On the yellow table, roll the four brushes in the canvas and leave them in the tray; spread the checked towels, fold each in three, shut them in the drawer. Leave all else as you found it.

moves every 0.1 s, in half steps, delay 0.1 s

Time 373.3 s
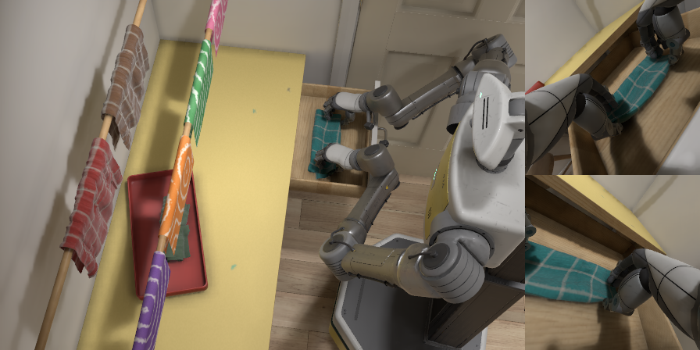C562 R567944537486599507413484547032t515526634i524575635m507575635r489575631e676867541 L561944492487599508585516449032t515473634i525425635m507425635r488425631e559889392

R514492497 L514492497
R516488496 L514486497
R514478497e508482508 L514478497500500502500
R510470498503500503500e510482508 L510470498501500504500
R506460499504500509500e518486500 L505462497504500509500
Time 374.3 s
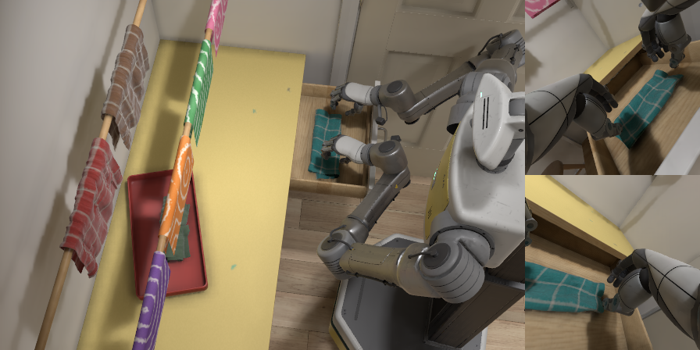C562 R569927536473595515416469545032t515526634i524575635m507575635r489575631e684861540 L563927492474595516581531451032t515473634i525425635m507425635r488425631e557888393

R489436498512500524500 L489438498513500521500e480482511
R485442499514500525500 L485442499514500523500e480482509
R485454499511500522500 L487454499511500520500
R489468498508500517500 L489468498508500515500
R493482498 L495484497504500509500
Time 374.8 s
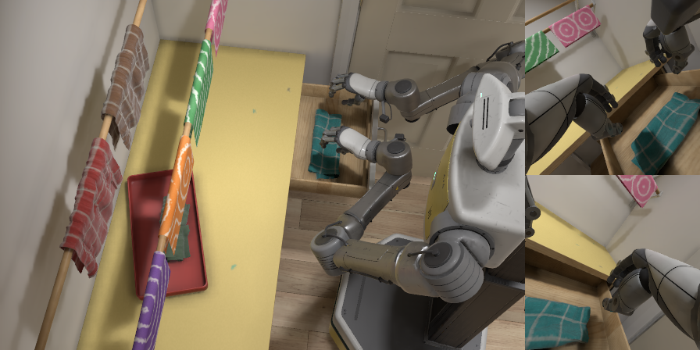C562 R565912537455586524424450541032t515526634i524575635m507575635r489575631e691863534 L560912492457586526574550455032t515473634i525425635m507425635r488425631e552884394

L500494498503500503500
hold
hold
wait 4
R501496498
hold
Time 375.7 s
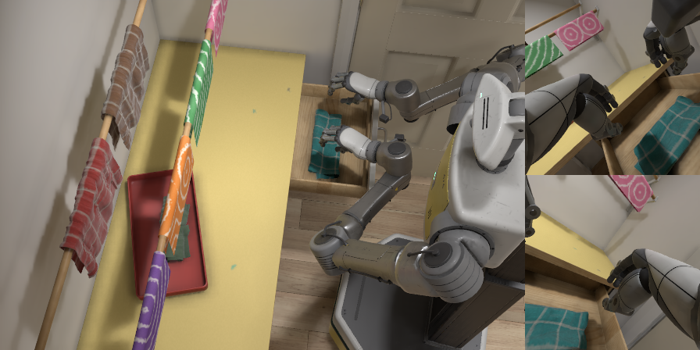C562 R565911537453585524425447540032t515526634i524575635m507575635r489575631e691865532 L559911493455585527573553456032t515473634i525425635m507425635r488425631e552884394

hold
R501498498
R496494491503500503500t500499500i500501500m500501500r500501500e494506499 L494492491500500502500t500501500i500499500m500499500r500499500
R483484479504500507500 L481484480504498507500
R465472465507500513500 L463474466507498513500e486508460
R447460449510498516500 L447464451510498516500e474506444
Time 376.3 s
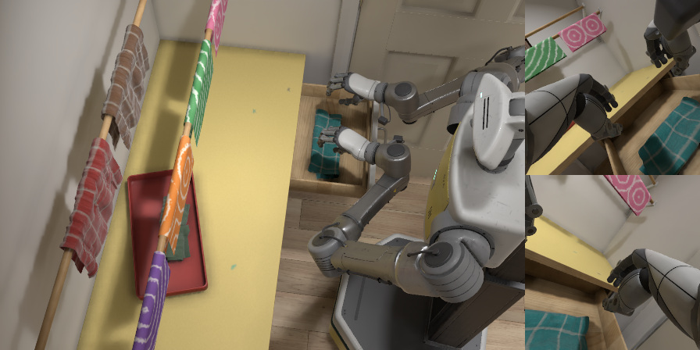C562 R562909534451583526427444539033t514526634i524576635m507576635r489576631e690867532 L556909490452583529571556457034t514474634i525424635m507425635r488424631e550883392

R438454439511498520500 L440456440511498520500e459494440
R434452438511498522500 L435454435513496521500e449480442
R434454440509498522500 L436456437513496521500e449474440
R436456437511498522500 L434458438511496522500e451472440
R435458435511496522500 L436460437511496522500e453472439
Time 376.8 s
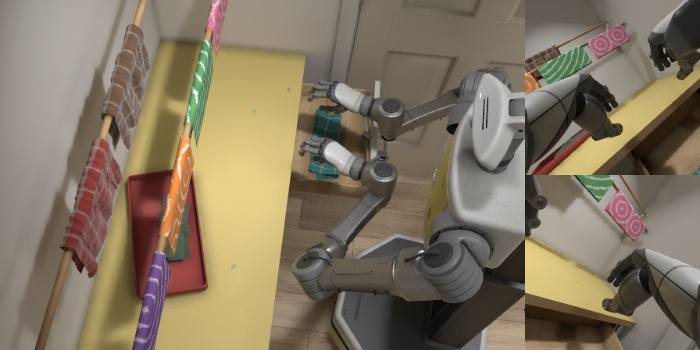C562 R545897520436570533438428532034t514526634i524576635m507576635r489576631e677882525 L540898476438570535561571466034t514474634i525424635m507424635r488424631e540881377

R436460437511496522500 L436460437511496522500e456468436
R434460438511496522500 L435460435511496522500e460466436
R433462436511496520500 L435462435509496520500e462462435
R433462436511496520500 L435464435509496520500e464462437
R433462434511496520500 L435464435507496521500e468458436
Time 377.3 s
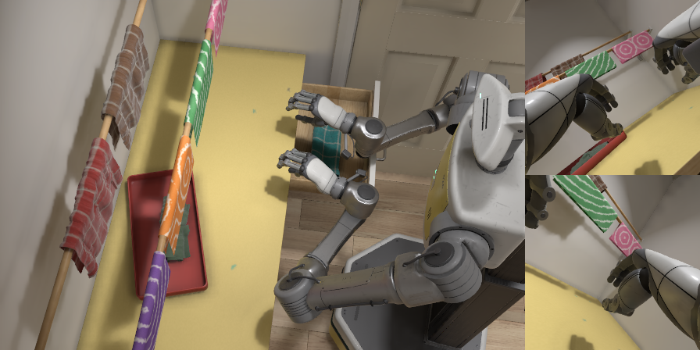C562 R527886504424553538452415522034t514526634i524576635m507576635r489576631e658896515 L522887459425554539547584474034t514474634i525424635m507424635r488424631e528872360

R433464434510498518500 L435464435507496521500e473458437
R433464434510496518500 L435462435505494521500e476456436
R435464435510496518500 L435466433505494521500e481456437
R435466435510496518500 L435466435507496521500e483454438
R433468434510496518500 L435466433507496521500e486454440
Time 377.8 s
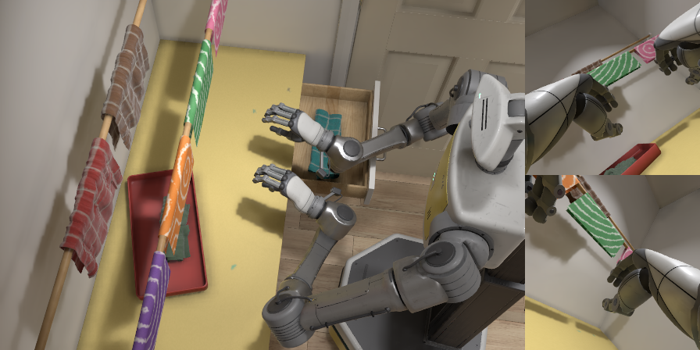C562 R509877487416536541467407513034t514526634i524576635m507576635r489576631e636903506 L504878443415537539531593481034t514474634i525424635m507424635r488424631e522861343

R431468434510496518500 L435466433507494521500e488456443
R431468436510496518500 L435468433505494521500e493458446
R433468434512496518500 L435470435505496521500e498460447
R433470434512496518500 L435470433505496521500e499460451
R433472434510496518500 L435470433507496521500e500464457
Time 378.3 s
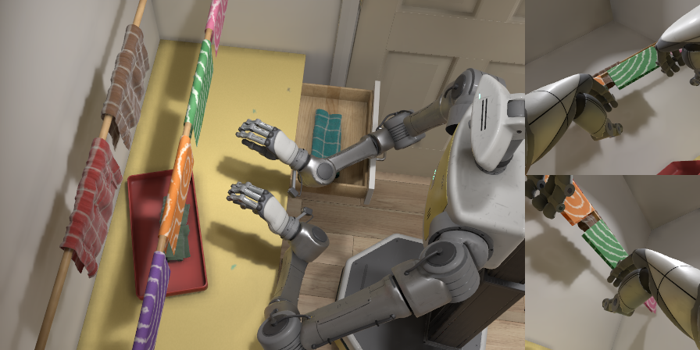C562 R490868470410517541482402502034t514526634i524576635m507576635r489576631e612902499 L486869425409518537514598487034t514474634i525424635m507424635r488424631e519849328

R431472434510496516500 L435470433507494521500e503468460
R431472436510496516500 L435472433507494521500e504472464
R441476442510496514500 L442476440505496519500e504476472
R454482453509498512500 L456480453504496516500e502482481
R471486472506498507500 L475486471502498510500
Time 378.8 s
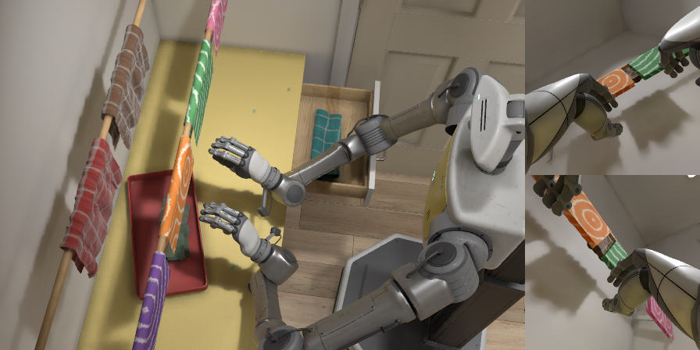C562 R473861453408499540497400492034t514526634i524576635m507576635r489576631e590895490 L470862408406500534497600492034t514474634i525424635m507424635r488424631e520841317

R489492490 L491492488
L500496500
hold
hold
hold
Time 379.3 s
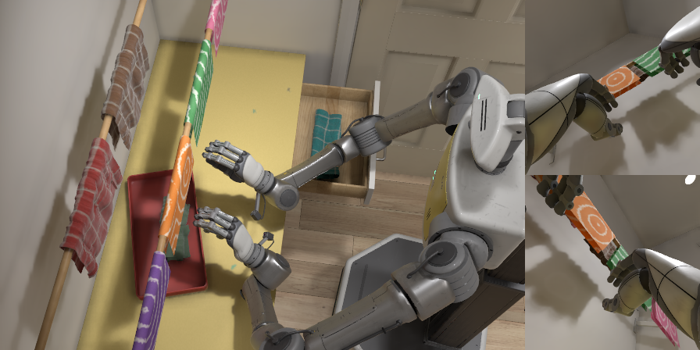C562 R470860451408497539499400491034t514526634i524576635m507576635r489576631e585893488 L467860406406497534494600493034t514474634i525424635m507424635r488424631e520839316

R502500501
R503500503 L503498503
hold
R503498503 L503498503
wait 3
Le516528488
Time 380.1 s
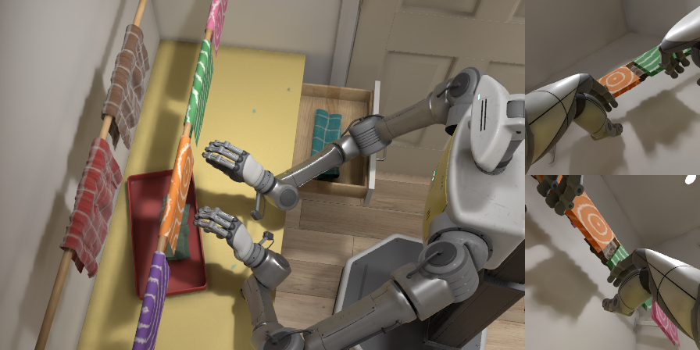C562 R470860451408497539499400491034t514526634i524576635m507576635r489576631e585893488 L467861406406497533494600493034t514474634i525424635m507424635r488424631e520840316

Le535556473
Le546570468
Le549572474
Le551572480
Le553572487
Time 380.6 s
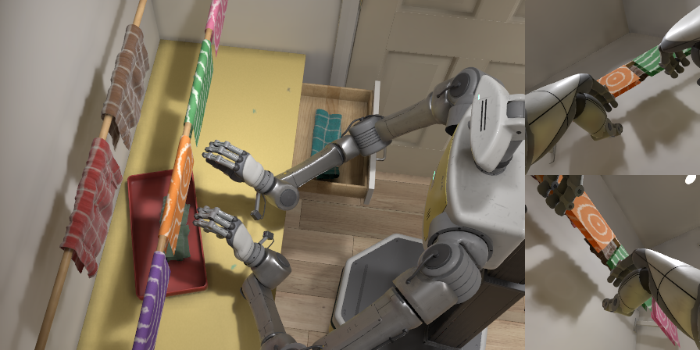C562 R470860451408497539499400491034t514526634i524576635m507576635r489576631e585893488 L467860406406497533494600493034t514474634i525424635m507424635r488424631e528852310

Le554572493
L504498501e555572499
Le557572505
Le556570511
Le558568517
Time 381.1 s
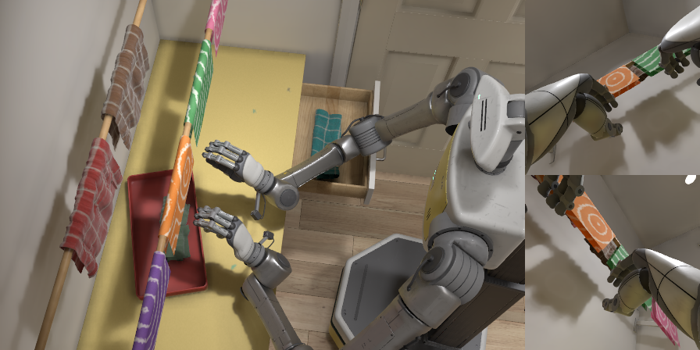C562 R470860451408497539499400491034t514526634i524576635m507576635r489576631e585893488 L467860406406497533494600493034t514474634i525424635m507424635r488424631e543870308

L502498501e557566523
Le554558528
hold
hold
L502498501
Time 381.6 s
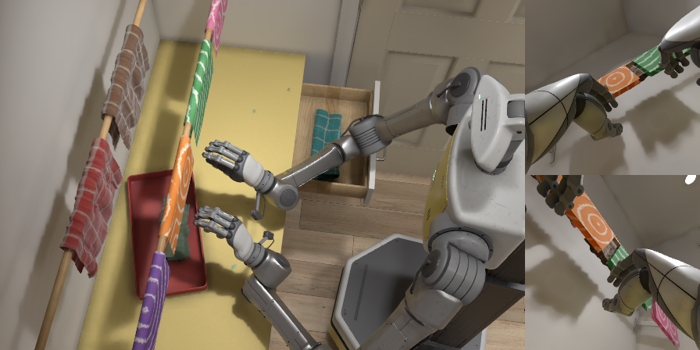C562 R470860451408497539499400491034t514526634i524576635m507576635r489576631e585892488 L467861406406497533494600493034t514474634i525424635m507424635r488424631e556885313

hold
hold
Re501504494
Re511514479
Re522522464
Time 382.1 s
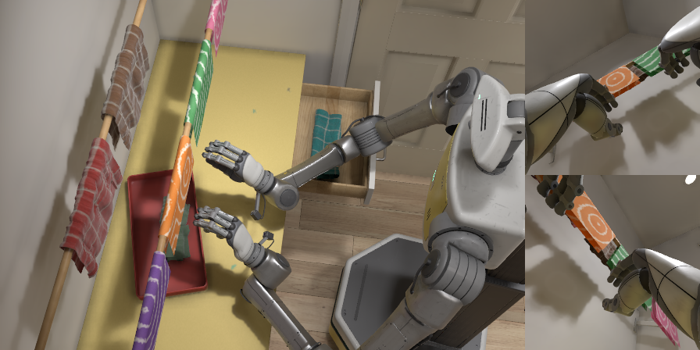C562 R470860451408497539499400491034t514526634i524576635m507576635r489576631e585893488 L467861406406497533494600493034t514474634i525424635m507424635r488424631e556885312

Re527522457
Re520516464
hold
L502498501
hold
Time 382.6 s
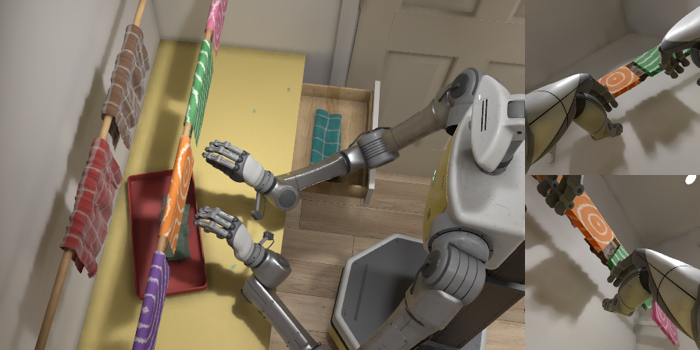C562 R470860451408497539499400491034t514526634i524576635m507576635r489576631e590897480 L467861406406497533494600493034t514474634i525424635m507424635r488424631e556885312

hold
B503500499
B512500497
B525499493
B538498489
B546497486
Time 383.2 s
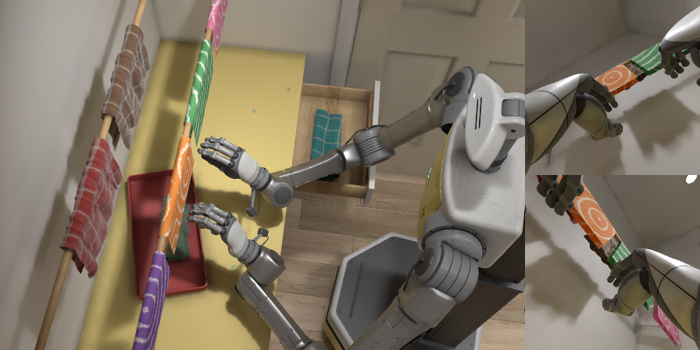C562 R465860455409497540499400490034t514526634i524576635m507576635r489576631e586897482 L462860410406496535494600493034t514474634i525424635m507424635r488424631e551885315

B549497486
B548497486
B543498488
B533499490
B521499494
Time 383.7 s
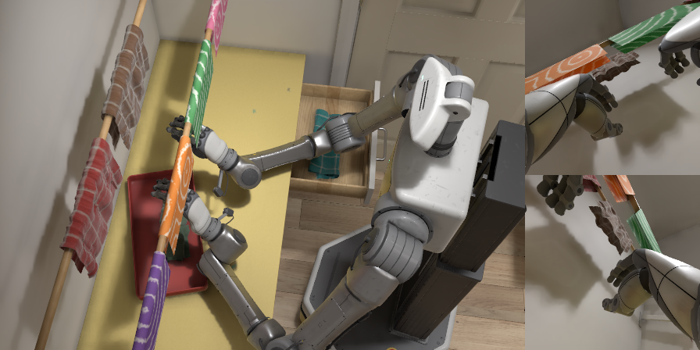C562 R444861472411497545498400491034t514526634i524576635m507576635r489576631e568897492 L438861427408497539494600493034t514474634i525424635m507424635r488424631e524885327

hold
hold
hold
hold
hold
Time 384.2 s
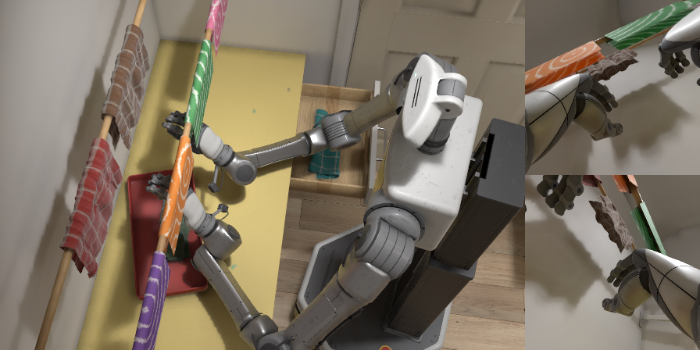C562 R442860473411497545499400491034t514526634i524576635m507576635r489576631e564898495 L436860429408496540493600493034t514474634i525424635m507424635r488424631e518885329

hold
hold
hold
hold
hold
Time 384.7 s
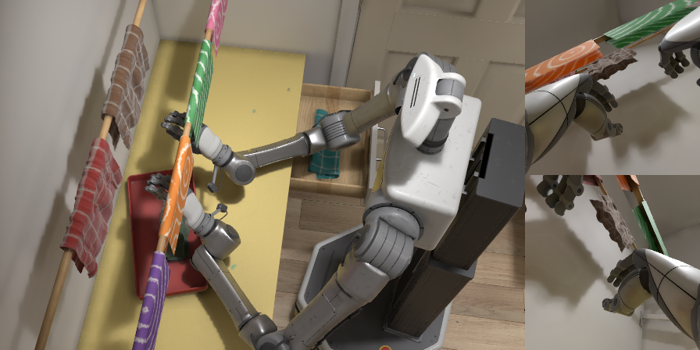C562 R442860474411497545499400491034t514526634i524576635m507576635r489576631e563897495 L436860429408497540493600493034t514474634i525424635m507424635r488424631e518885330

R486490503501500504500 L486490503501500504500
R470480505504500507500 L472480505504500507500
R454472507507498513500 L456470506505500513500
R450464508508498517500 L450462506508502517500
R459458508509498520500 L456456506509502520500
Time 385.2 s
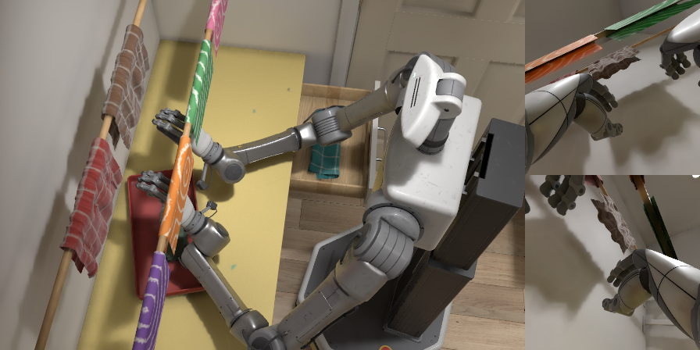C562 R434856474411489544506401487034t514526634i524576635m507576635r489576631e557893496 L429856430409489540487599496034t514474634i525424635m507424635r488424631e513883332

R470458505511498522500 L470456505509502522500
R481458505512498524500 L481456505510502524500
R485456506512498526500 L484456504510502526500
R489458505514496525500 L488458503511502528500
R493458504514496525500 L492458502513502528500
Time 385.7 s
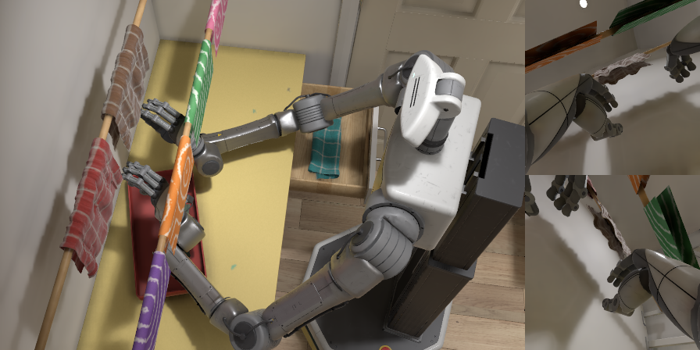C562 R427845475415466540527406477034t514526634i524576635m507576635r489576631e542881499 L421845431415466540466594506034t514474634i525424635m507424635r488424631e502876339

R497458503514498525500 L499458502513502528500
R500456502513498528500 L500456502513502528500
R502456501513498528500 L500456502511502528500
R503456503512498526500 L500454502510502526500
R503454503514498525500 L502454501510502526500
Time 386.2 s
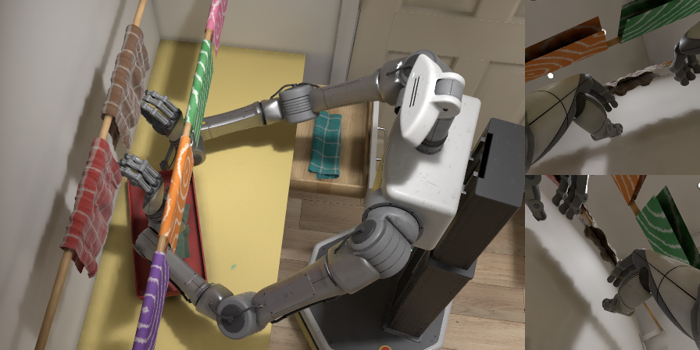C562 R426833475425442533549419467034t514526634i524576635m507576635r489576631e532870500 L421833431427442537443581516034t514474634i525424635m507424635r488424631e495871348

R503454503514498525500 L504456501512502526500
R505460503511498522500 L504462501509502522500
R507470502506498517500 L505472503506502517500
R506482501 L504484501504502509500
R506492501500500502500 L504492501
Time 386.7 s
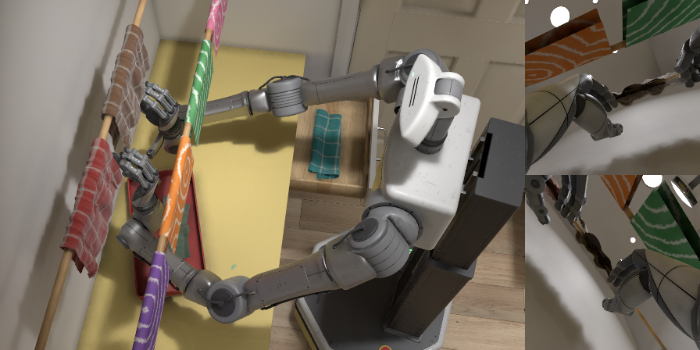C562 R427824475437426525563433461034t514526634i524576635m507576635r489576631e523857497 L421824431441426533430567523034t514474634i525424635m507424635r488424631e489865356

hold
R505498503
hold
L504498501
hold
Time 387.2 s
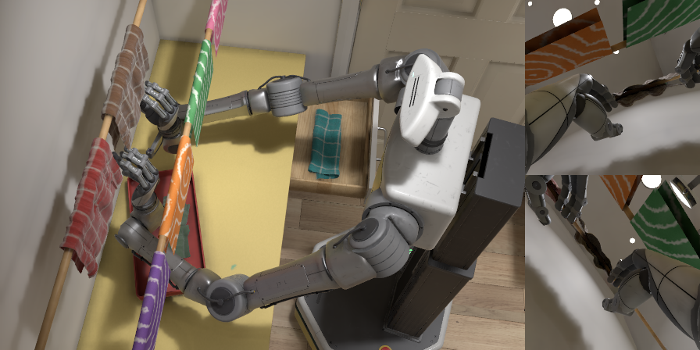C562 R427823475437426525563433461034t514526634i524576635m507576635r489576631e523857497 L421823431441426532429567524034t514474634i525424635m507424635r488424631e488865357

hold
R507496502
R509496502 L504496501
R509496502
hold
hold
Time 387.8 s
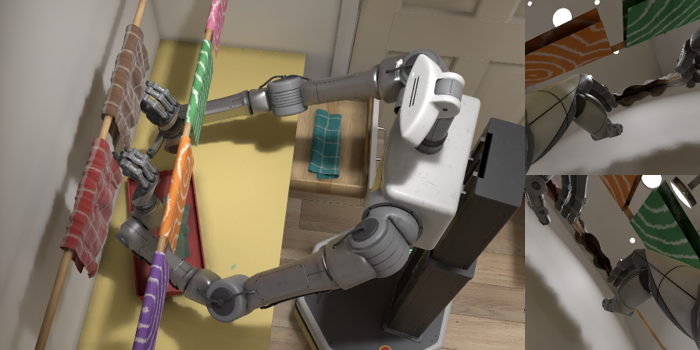C562 R427823475437426525563433461034t514526634i524576635m507576635r489576631e523857498 L422823431441426532429567524034t514474634i525424635m507424635r488424631e489865357

R506484499500498502500 L504484499500498500500
R507470496500494502500 L507472496
R509456494500492500500 L509458494500496500500
R509450494500490500500 L511450493500496500500
R507452496500490500500e492478518 L507450496500496500500
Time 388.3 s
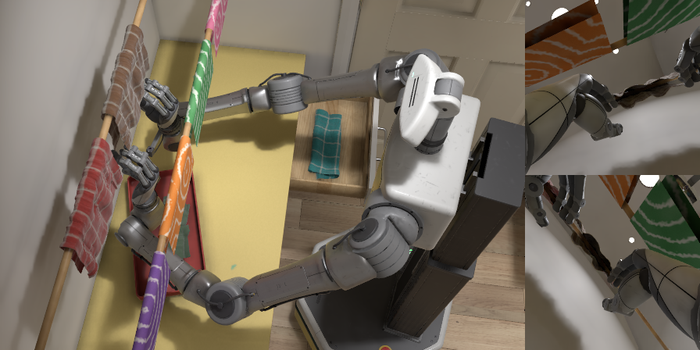C562 R428819474437426523565433463034t514526634i524576635m507576635r489576631e524857500 L422819430440426531429567523034t514474634i525424635m507424635r488424631e488864354

R505456497500492500500e490472517 L506456499
R504462501 L504464499
R504468501 L504466501e497494503
R504470501 L504470501
R504472501 L504472501
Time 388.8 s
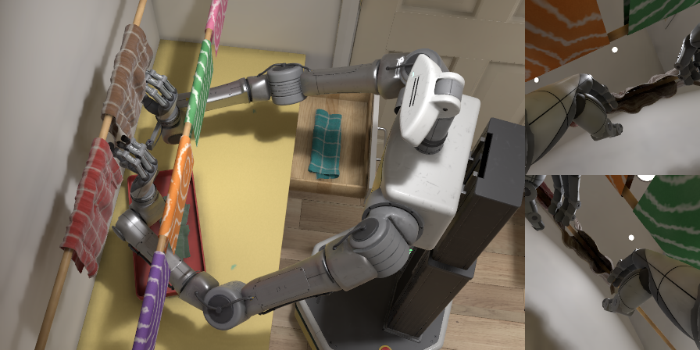C562 R428808473435426519566433466034t514526634i524576635m507576635r489576631e523853505 L423808429440426530429567522034t514474634i525424635m507424635r488424631e487861351

R505472503 L504472501
R505474503 L502472501
R505474503 L502474501
R504476501 L504476501
R504480501 L504480501
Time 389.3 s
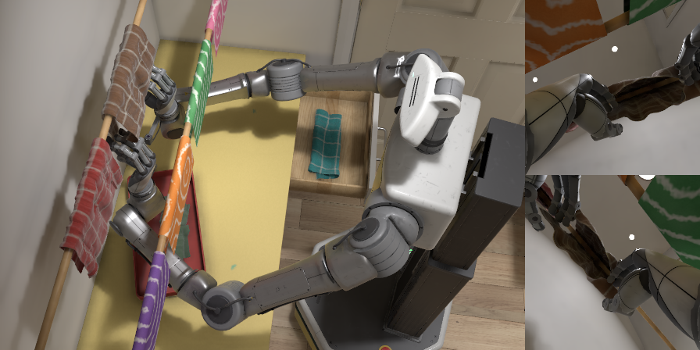C562 R428802473435426519566433467034t514526634i524576635m507576635r489576631e523851508 L423802429440426530429567522034t514474634i525424635m507424635r488424631e486859351

R504484501 L502484501
hold
hold
hold
hold
hold
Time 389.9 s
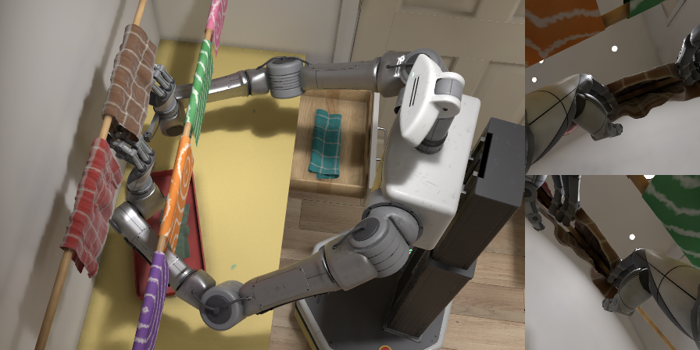C562 R428799473435426519566433466034t514526634i524576635m507576635r489576631e522850508 L422799429440426530429567522034t514474634i525424635m507424635r488424631e486858350

R511504502500496500500
R515514503500492500500
R517520504500492500500
R519520504500492502500
R519518504500492502500
R517516502500492500500
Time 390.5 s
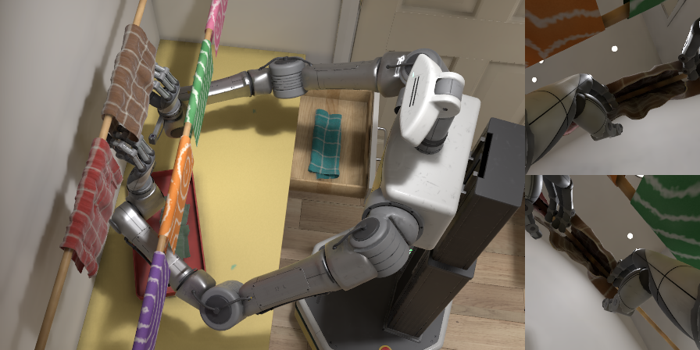C562 R431803473435426516568433470034t514526634i524576635m507576635r489576631e524852510 L423799429440426530429567522034t514474634i525424635m507424635r488424631e486858350

R511510502
R507502502
hold
hold
hold
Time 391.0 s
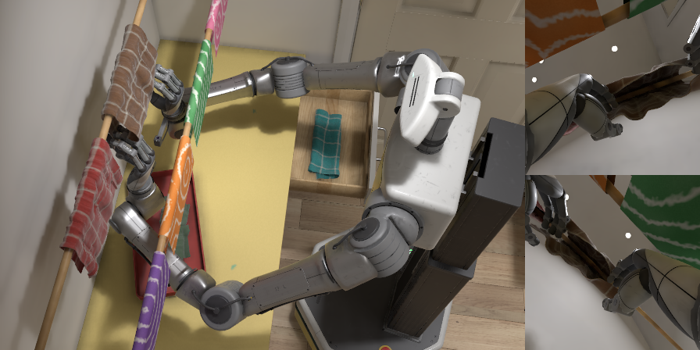C562 R432805474434426513569433473034t514526634i524576635m507576635r489576631e526854512 L423799429440426530429567522034t514474634i525424635m507424635r488424631e486858350

hold
hold
R502498500
hold
hold
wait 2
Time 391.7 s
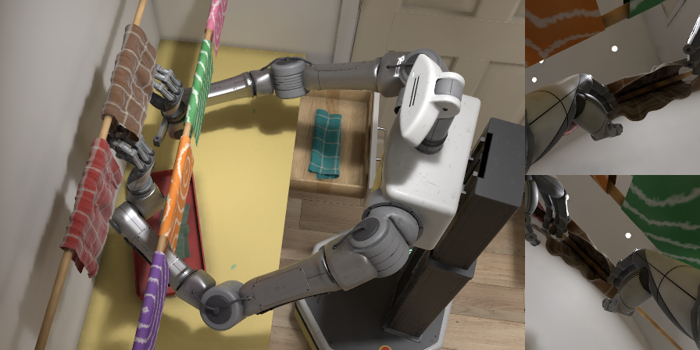C562 R432805473434426513569433472034t514526634i524576635m507576635r489576631e525854511 L423799429440426530429567522034t514474634i525424635m507424635r488424631e486858350

R505508503
R502516501
R502522501
R502522501
R502522501
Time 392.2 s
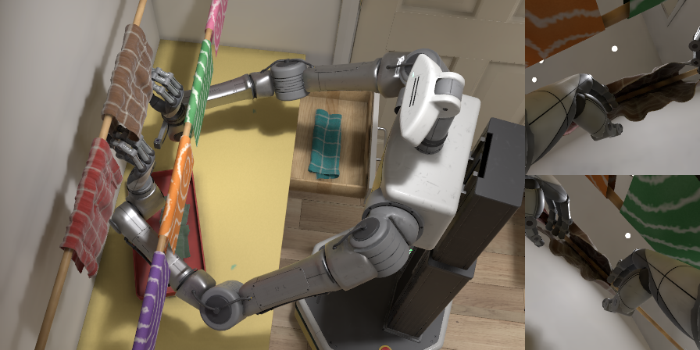C562 R432809474434426513569433472034t514526634i524576635m507576635r489576631e526855510 L423799429440426530429567522034t514474634i525424635m507424635r488424631e486858350

R502520501
hold
R504502501
hold
hold
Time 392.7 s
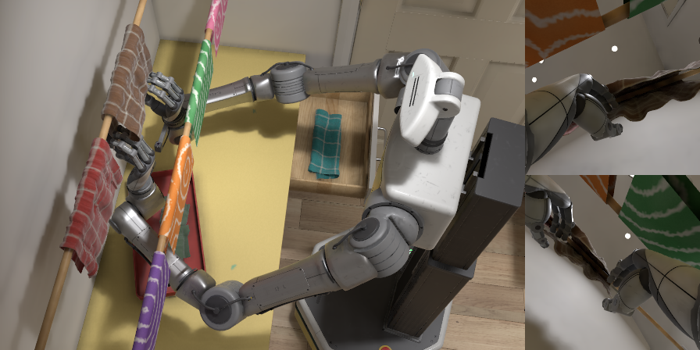C562 R432813474434426513569433472034t514526634i524576635m507576635r489576631e526856509 L423799429440426530429567522034t514474634i525424635m507424635r488424631e486858350

hold
hold
hold
hold
hold
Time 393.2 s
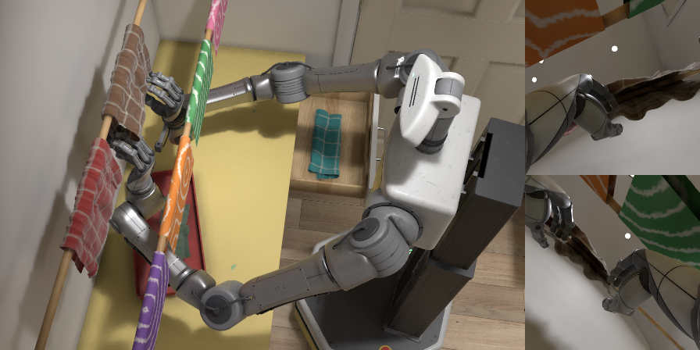C562 R432813474434426513569433472034t514526634i524576635m507576635r489576631e526856509 L423799429440426530429567522034t514474634i525424635m507424635r488424631e486858350

hold
hold
hold
hold
hold
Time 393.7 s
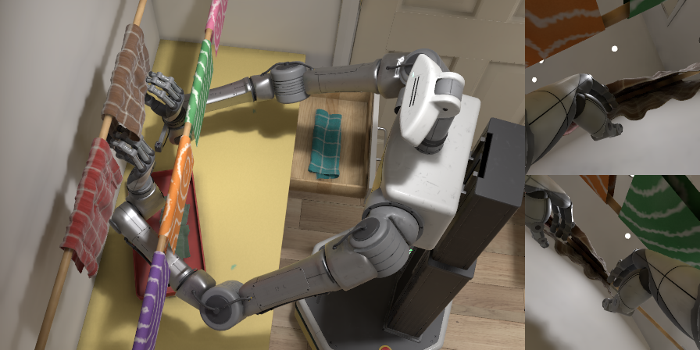C562 R432813474434426513569433472034t514526634i524576635m507576635r489576631e526856509 L423799429440426530429567522034t514474634i525424635m507424635r488424631e486858350

R499496504
R495494505
R495492505
R497488505
R499484504
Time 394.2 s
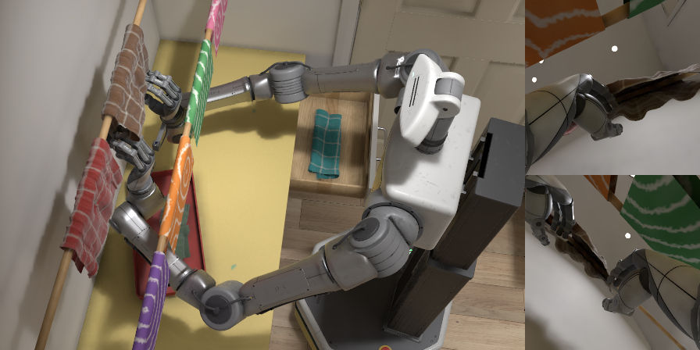C562 R430812474434426513569433472034t514526634i524576635m507576635r489576631e525855508 L422799429440426530429567522034t514474634i525424635m507424635r488424631e486858350

R503480503
R505476503
R506474501
R504474501
R504474501
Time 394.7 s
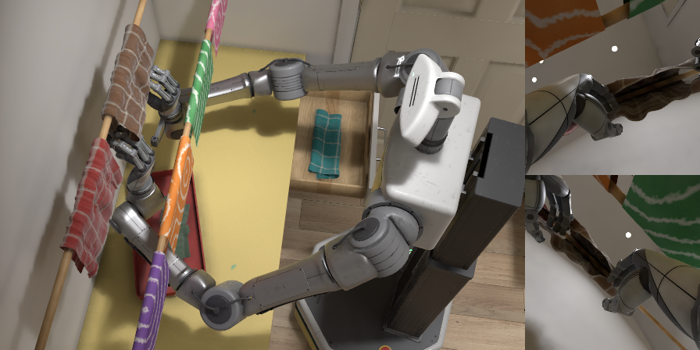C562 R430807474434426513569433473034t514526634i524576635m507576635r489576631e524853509 L423799429440426530429567522034t514474634i525424635m507424635r488424631e486858350

R502474501
R502474501
R500476502
R500478502
R500482502
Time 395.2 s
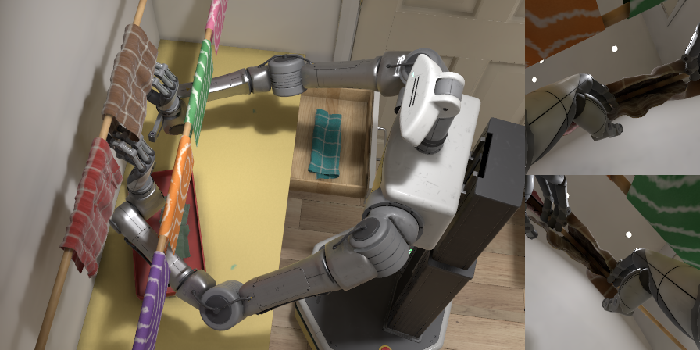C562 R429801475434426513569433472034t514526634i524576635m507576635r489576631e524851511 L423799429440426530429567522034t514474634i525424635m507424635r488424631e486858350

R502486501
R502490501
hold
hold
hold
R507504502t499496500i500504500m500504500r500504500
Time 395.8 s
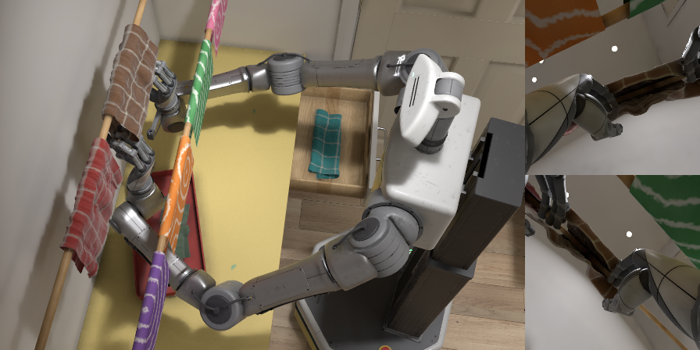C562 R429799475434426513569433472034t514526634i524576635m507576635r489576631e523849511 L423799429440426530429567522034t514474634i525424635m507424635r488424631e486858350

R509512504500498500500t499494500i500506500m500506500r500506500
R512520505500496500500
R512526505500494500500
R509528504500494500500
R507528504500494502500
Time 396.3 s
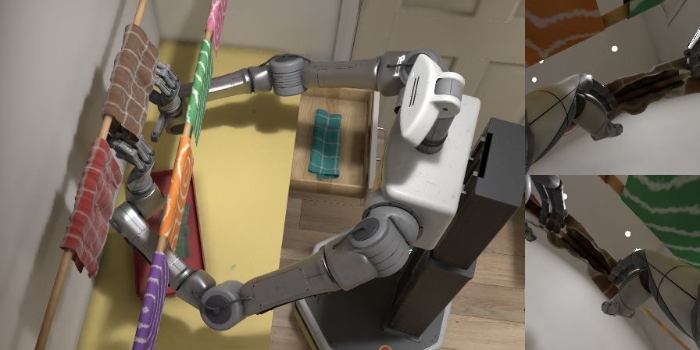C562 R430804475433426511570433475045t514520634i524582635m507582635r489582631e524851512 L423799429440426530429567522034t514474634i525424635m507424635r488424631e486858350

R505526505500494502500
R505526505500494500500
R503524505498494500500
R503522505498494500500
R503518503
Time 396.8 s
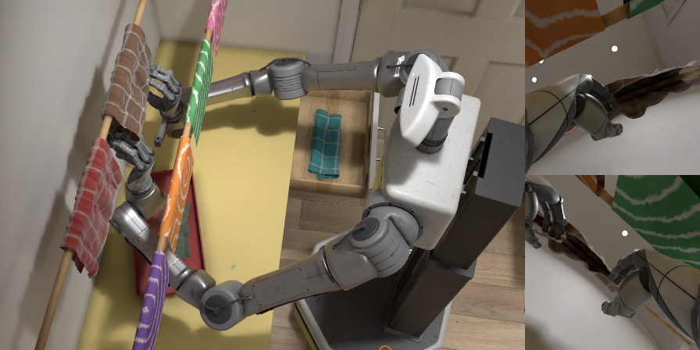C562 R430811476434426508572434479045t514520634i524582635m507582635r489582631e525853510 L423799429440426530429567522034t514474634i525424635m507424635r488424631e486858350

R503512503500498500500
R503506503
hold
hold
hold
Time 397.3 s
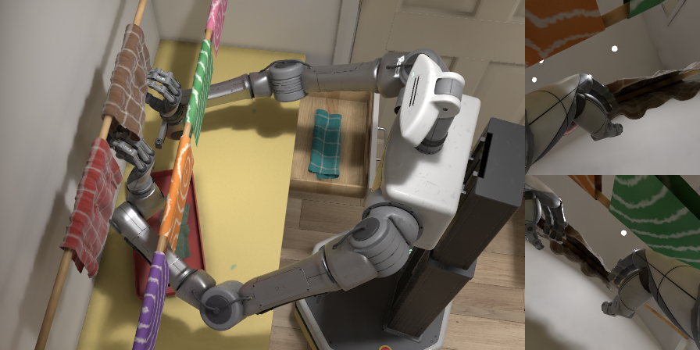C562 R430814476433426506572434480045t514520634i524582635m507582635r489582631e524854509 L423799429440426530429567522034t514474634i525424635m507424635r488424631e486858350

hold
hold
hold
hold
hold
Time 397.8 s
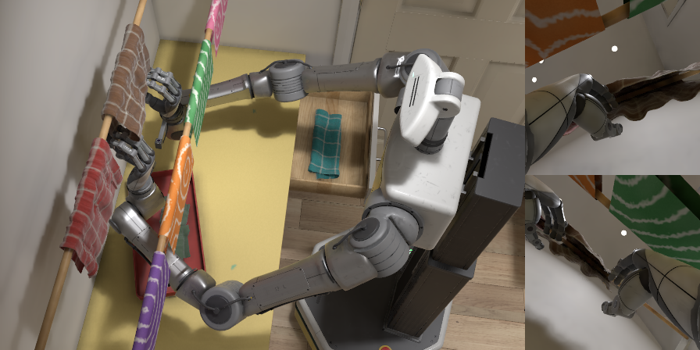C562 R430814476433426507572434480045t514520634i524582635m507582635r489582631e524854509 L423799429440426530429567522034t514474634i525424635m507424635r488424631e486858350

hold
hold
hold
hold
hold
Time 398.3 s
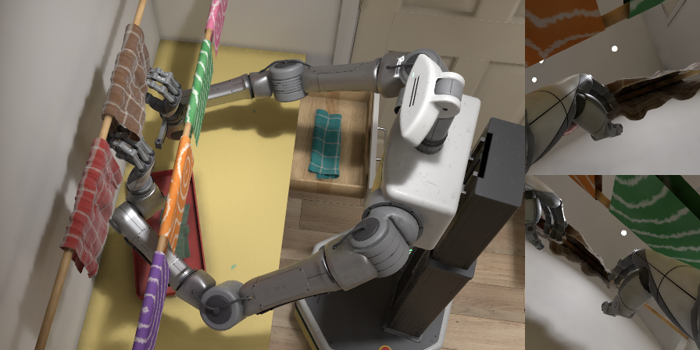C562 R430814476433426507572434480045t514520634i524582635m507582635r489582631e524854509 L423799429440426530429567522034t514474634i525424635m507424635r488424631e486858350

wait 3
R504494501
R504490501
R504486501
R504484501
R504480501
R504478501
